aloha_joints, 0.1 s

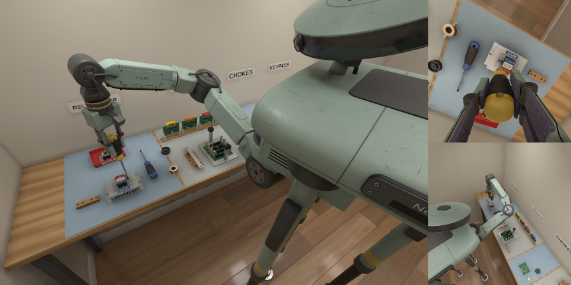R joints 13 109 -71 92 -70 107 -108, 630 289 209, 0 0 -100, -21 98 0, 30. Torso joints 593. Base. Camera 66 419 637, 53 -56 -64, -71 -70 3
[0.235, 1.896, -1.244, 1.597, -1.224, 1.872, -1.885, 0.25, 0.593, 0.000, 0.000, 0.000]

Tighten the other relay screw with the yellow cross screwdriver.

[0.237, 1.903, -1.253, 1.599, -1.218, 1.861, -2.349, 0.00, 0.593, 0.000, 0.000, 0.000]
